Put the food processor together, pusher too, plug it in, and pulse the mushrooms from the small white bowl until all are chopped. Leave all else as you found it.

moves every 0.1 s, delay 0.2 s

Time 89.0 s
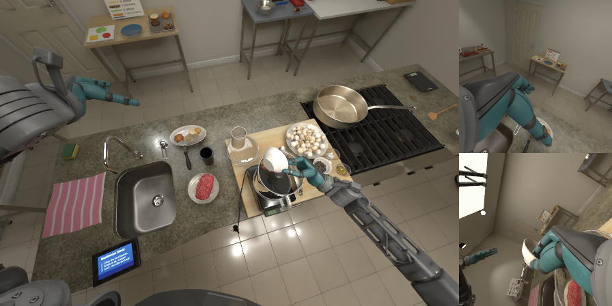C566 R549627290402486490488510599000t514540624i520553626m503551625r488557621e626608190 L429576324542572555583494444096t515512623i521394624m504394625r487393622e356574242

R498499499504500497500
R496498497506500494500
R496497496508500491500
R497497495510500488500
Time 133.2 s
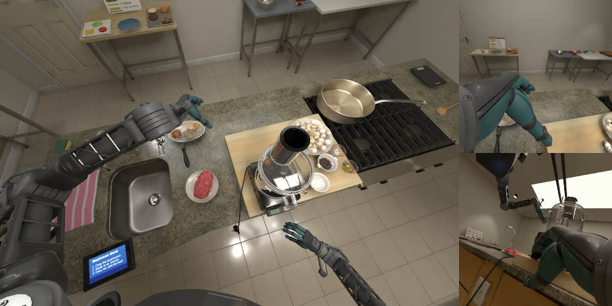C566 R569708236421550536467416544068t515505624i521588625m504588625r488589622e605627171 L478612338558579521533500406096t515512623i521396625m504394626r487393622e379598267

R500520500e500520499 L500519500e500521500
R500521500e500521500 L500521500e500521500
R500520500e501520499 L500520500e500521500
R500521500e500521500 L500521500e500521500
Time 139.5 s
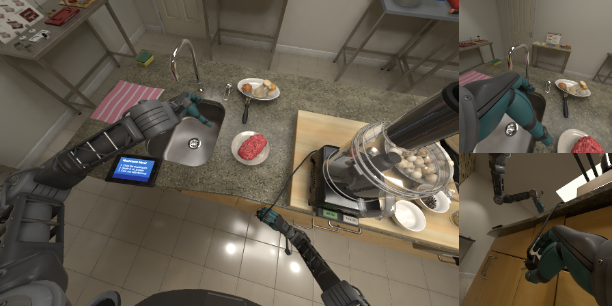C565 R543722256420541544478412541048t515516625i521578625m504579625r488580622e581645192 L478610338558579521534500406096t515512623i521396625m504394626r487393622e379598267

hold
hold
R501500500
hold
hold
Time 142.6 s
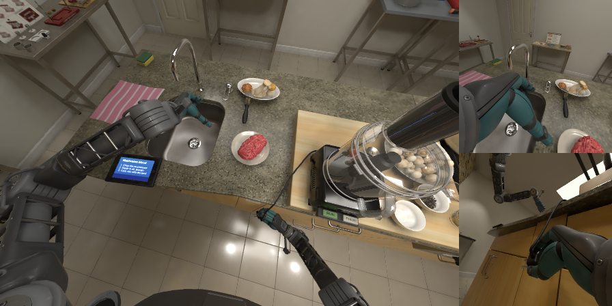C566 R542723256420541544477412542024t515527624i521566625m504566625r488562622e580646193 L478610338558579521533500406096t515512623i521396625m504394626r487393622e379598267

Rr500495498
Rm500488496r500494498
hold
Re504498504
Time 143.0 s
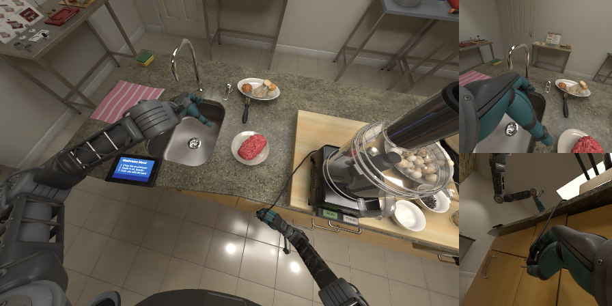C566 R542723256420541544477412542024t516527624i522566625m504566625r487562622e580646193 L478610338558579521533500406096t515512623i521396625m504394626r487393622e379598267

R499500500e508497507
Re509497507
Re508497507
R500499500e507497508
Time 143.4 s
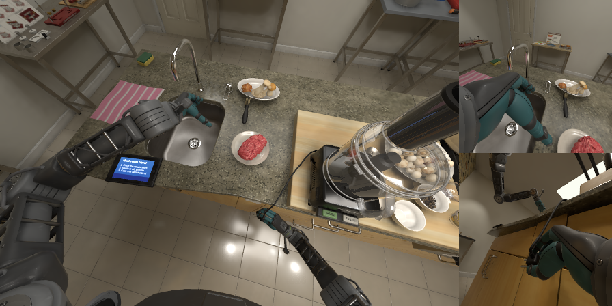C566 R541723256420541544477412542024t517527624i522566625m504565625r487560622e582645195 L478610338558579521533500406096t515512623i521396625m504394626r487393622e379598267

Re507497509
Re506498509
Re505498509
R499500500e505499510
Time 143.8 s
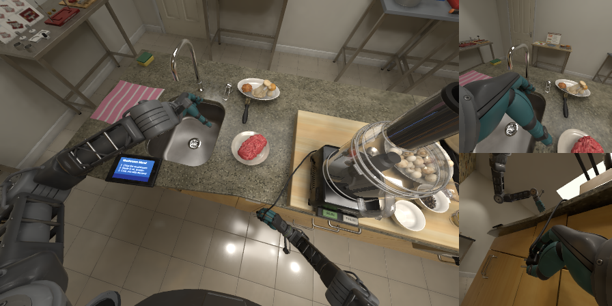C566 R542723256420541544477412542024t517527624i522566625m504565625r487560622e585644198 L478610338558579521533500406096t515512623i521396625m504394626r487393622e379598267

Re504498510
R500500500500500501500e503498510
Re502498510
R499499499500503501500
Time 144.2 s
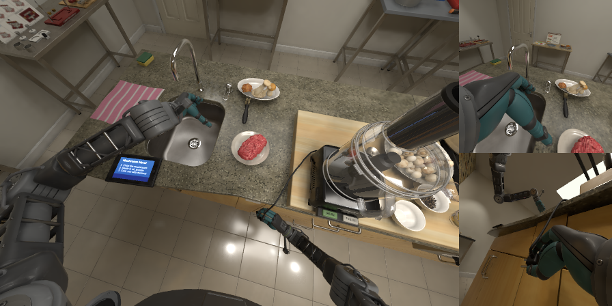C566 R542723256420541544477412542024t517527624i522566625m504565625r487560622e587642202 L478610338558579521533500406096t515512623i521396625m504394626r487393622e379598267

R498498497500507502500
R496498493499512503500
R495497492498516504500
R495496492497518505500
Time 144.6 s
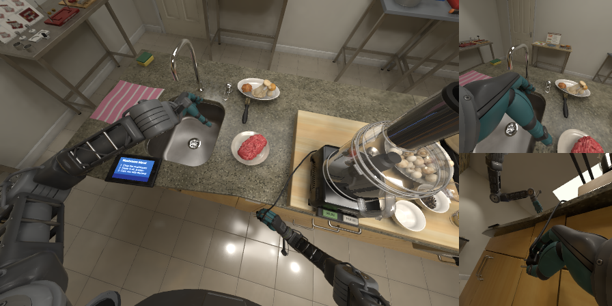C566 R541722256422539549482411543024t517527624i522566625m504565625r487560622e588642202 L478610338558579521533500406096t515512623i521396625m504394626r487393622e379598267

R494496492498519506500
R494496491498519506500
R493496492498519506500
R494496492498519505500
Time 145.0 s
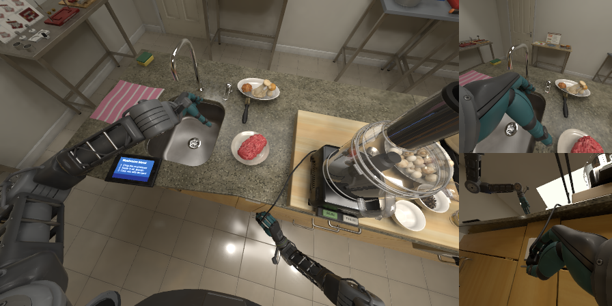C566 R539721253435536567501412548024t517527624i522566625m504565625r487560622e588642192 L478610338558579521533500406096t515512623i521396625m504394626r487393622e379598267

R493496493499519506500
R493496493499519506500
R493496493499519506500
R494496493499519506500e479504488
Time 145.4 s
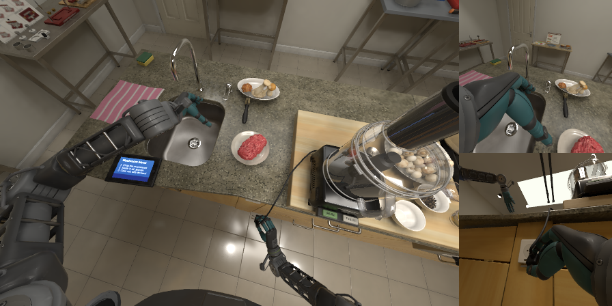C566 R537719250453533582522414547024t517527624i522566625m504565625r487560622e583644183 L478610338558579521533500406096t515512623i521396625m504394626r487393622e379598267

R493496493500519506500e477504490
R492496494500519507500
R493496494500519507500
R493496494500518507500
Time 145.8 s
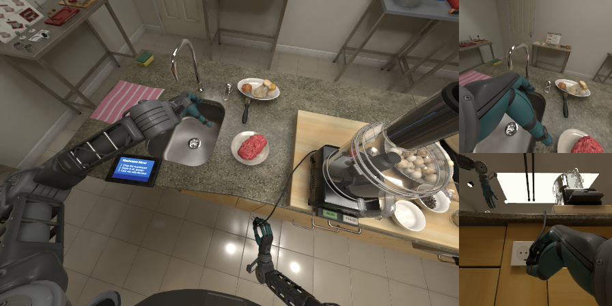C566 R535717247475530592542418538024t517527624i522566625m504565625r487560622e574646177 L478610338558579521533500406096t515512623i521396625m504394626r487393622e379598267

R493496495500518507500
R493496495501519507500
R493496495501519507500
R492496496501518508500
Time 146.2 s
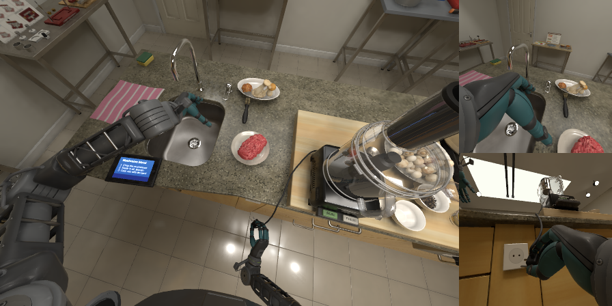C566 R533716245497528596559423524024t517527624i522566625m504565625r487560622e562647173 L478610338558579521533500406096t515512623i521396625m504394626r487393622e379598267

R493496496501518508500
R493496496502518508500
R493496497502518509500e476500511
R493495499502517509500e482500515
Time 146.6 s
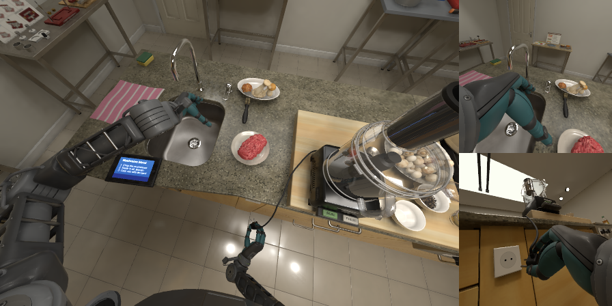C566 R530714243520527594571430505024t517527624i522566625m504565625r487560622e549647173 L478610338558579521533500406096t515512623i521396625m504394626r487393622e379598267

R493495500502517509500e484500516
R493496500503516511500e485500514
R493496500503515512500e486499509
R494495502503514513500e489498503
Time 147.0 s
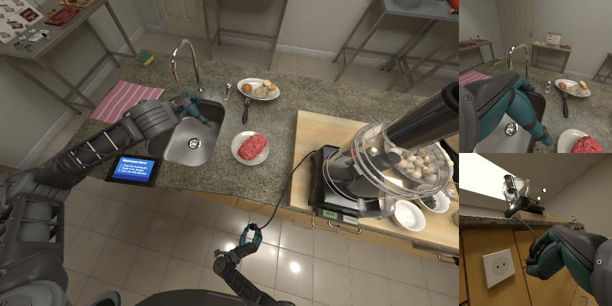C566 R528712242539528588579441484024t517527624i522566625m504565626r487560622e540647179 L478610338558579521533500406096t515512623i521396625m504394626r487393622e379598267

R495495503503513514500e492499500
R496495505503510516500e502501498
R496495507503507517500e512502498
R498495510501502518500e521503496
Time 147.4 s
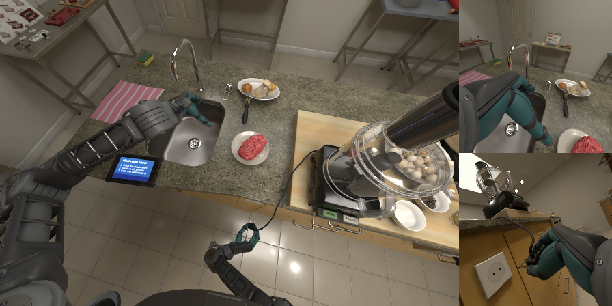C566 R526710243550533580584459465024t517527624i522566625m504565626r487560622e536647181 L478610338558579521533500406096t515512623i521396625m504394626r487393622e379598267

R499496512500498519500e523502489
R500497512498495518500
R501498513496493517500
R501497512496493514500
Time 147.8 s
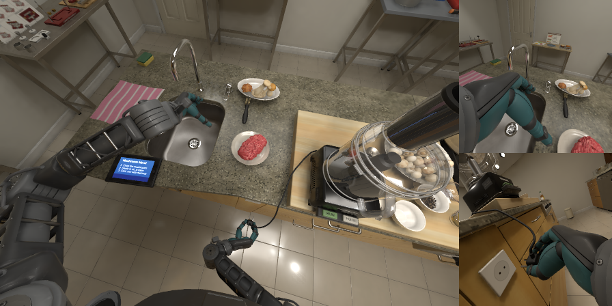C566 R525709247540545580592483463024t517527624i522566625m504565626r487560622e543648178 L478610338558579521533500406096t515512623i521396625m504394626r487393622e379598267

R501497510497494510500
R500499506498496506500
hold
hold
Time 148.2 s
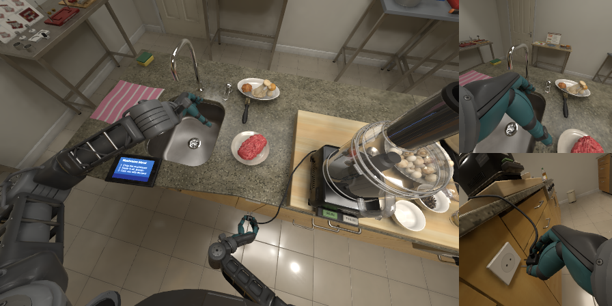C566 R524709252523555580596499473024t517527624i522566625m504565626r487560622e552648173 L478610338558579521533500406096t515512623i521396625m504394626r487393622e379598267

hold
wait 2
R501498507497501498500
R502497514495502495500
R504497522493503493500
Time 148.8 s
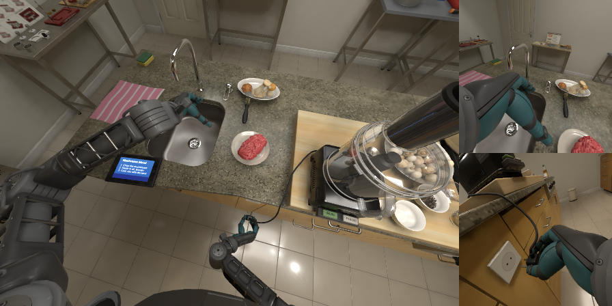C566 R524709252523556580596499473024t517527624i522566625m504565626r487560622e553648173 L478610338558579521533500406096t515512623i521396625m504394626r487393622e379598267

R506497524492504493500e491503522
R506499520494503496500
R506502513497501498500
R504502505
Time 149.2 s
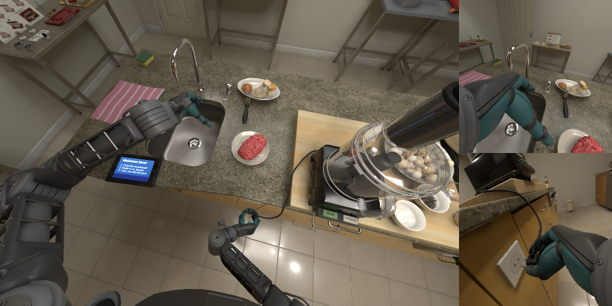C566 R526708261532561573594488469024t517527624i522566625m504565626r487560622e549649179 L478610338558579521534500406096t515512623i521396625m504394626r487393622e379598267

hold
hold
hold
R500500502
R501501503501500500500
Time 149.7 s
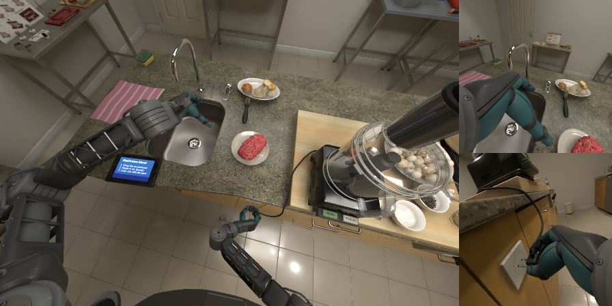C566 R528708263532562572594486469024t517527624i522566625m504565626r487560622e549649182 L478610338558579521533500406096t515512623i521396625m504394626r487393622e379598267

R502502505
R502502504
R502501504
R502501504
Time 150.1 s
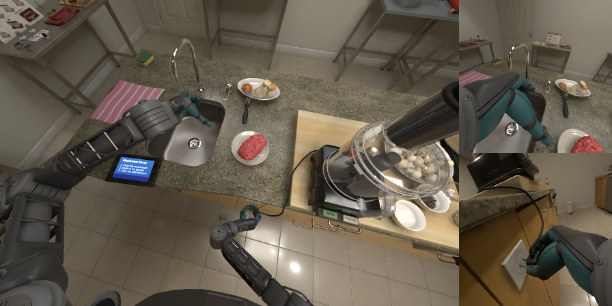C566 R528709264533561572594486469024t517527624i522566625m504565626r487560622e549649183 L478610338558579521533500406096t515512623i521396625m504394626r487393622e379598267

R502501504
R502500505
R502500506
R500500500
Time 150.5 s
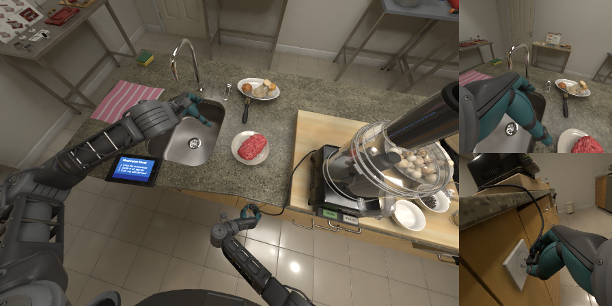C566 R529709265533561572594486469024t517527624i521566625m504565626r487560622e549649184 L478610338558579521533500406096t515512623i521396625m504394626r487393622e379598267

hold
hold
hold
hold
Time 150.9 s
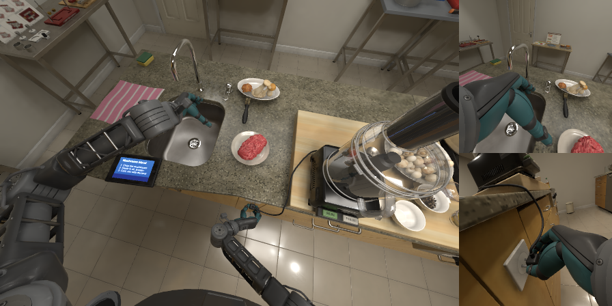C566 R529709265533561572594486469024t517527624i521566625m504565625r487560622e549649184 L478610338558579521533500406096t515512623i521396625m504394626r487393622e379598267

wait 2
R501500502
R501500504
R501500506
R502500507
R502500508
R503500510
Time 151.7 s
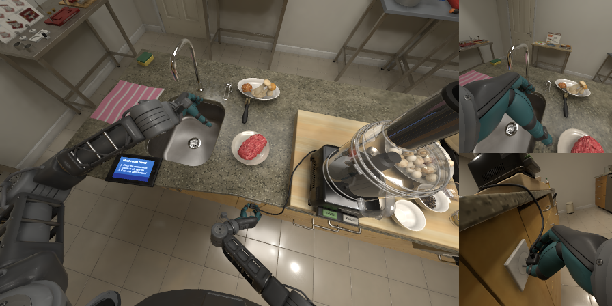C566 R529709266533561572594486469024t517527624i521566625m504565625r487560622e549649184 L478610338558579521533500406096t515512623i521396625m504394626r487393622e379598267

R503500511
R503500510
R503500511
hold
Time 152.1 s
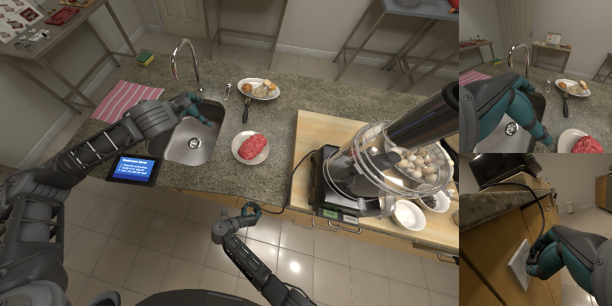C566 R530709268533561572594486469024t517527624i521566625m504565625r487560622e548649185 L478610338558579521533500406096t515512623i521396625m504394626r487393622e379598267

R501499503
hold
R501500503
hold
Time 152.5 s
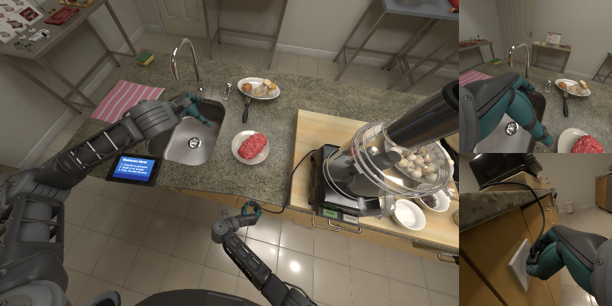C566 R530709268533561572594486469024t517527624i521566625m504565625r487560622e548649185 L478610338558579521533500406096t515512623i521396625m504394626r487393622e379598267

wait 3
R501500505
R502500508
R503500510
R503499512
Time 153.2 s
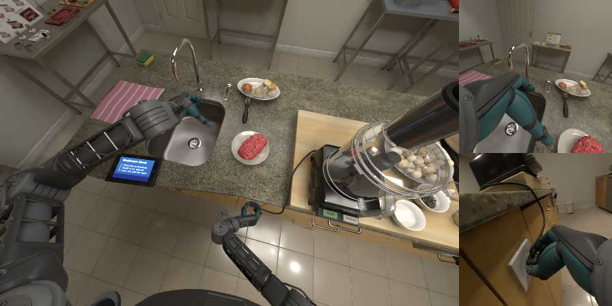C566 R530709268533561572594486469024t517527624i521566625m504565625r487560622e548649185 L478610338558579521533500406096t515512623i521396625m504394626r487393622e379598267

R504499514
R504499516
R505499518
R505499520
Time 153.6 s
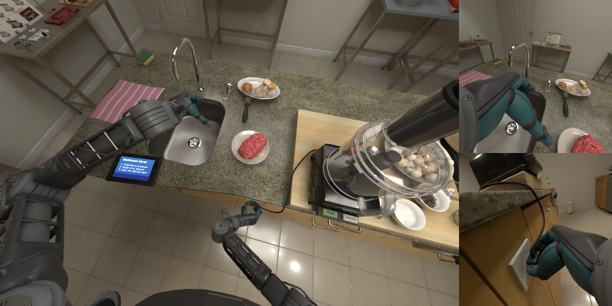C566 R530709269533562572594486469024t517527624i521566625m504565625r487560622e548649186 L478610338558579520533500406096t515512623i521396625m504394626r487393622e379598267

R505499520
R506500520
R506500523
R507500525
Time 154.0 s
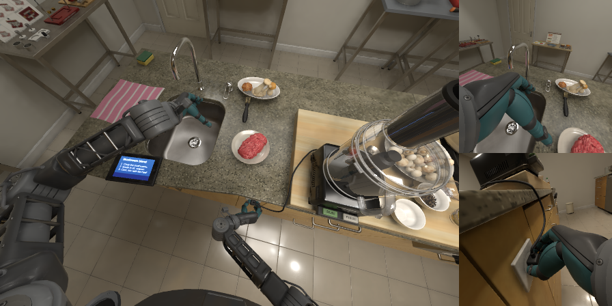C566 R530709270533562571594486469024t516527624i521566625m503565625r487560622e548649187 L478611338558579520533500406096t515512623i521396625m504394626r487393622e379598268

R507500527
R508500529
R502498509501500500500
R502499508502499500500
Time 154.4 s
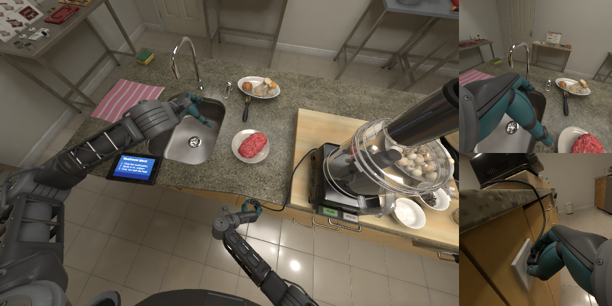C566 R530709271533562571594486469024t516527624i521566625m503565625r487560622e548649188 L478611337558579520533500406096t515512623i521396625m504394626r487393622e379598268

hold
hold
hold
hold
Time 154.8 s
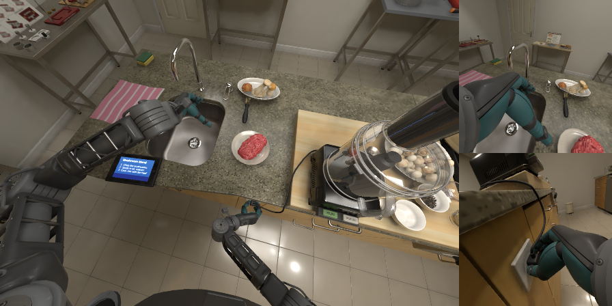C566 R530709270533562572594486469024t516527624i521566625m503565626r487560622e548649186 L478610338558579520533500406096t515512623i521396625m504394626r487393622e379598267

R501500502
R500500496
R499500495
hold
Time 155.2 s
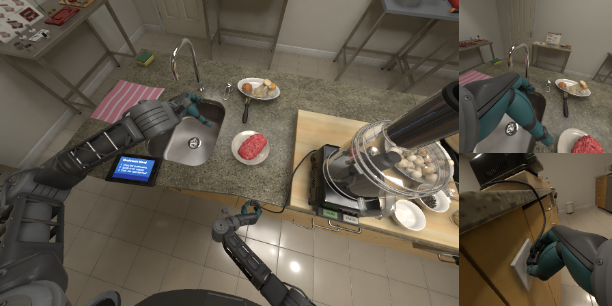C566 R530709269533561572594487469024t517527624i521566625m504565626r487560622e548649185 L478610338558579521533500406096t515512623i521396625m504394626r487393622e379598267

hold
R500500498500500500500t501529490i499484495m501491497r501497499
R500500500t499513497i499495499m500500499r500505500
Rt498495500i499508500m500508499r499516500
Rt498488500i500513500m500508499r500515500
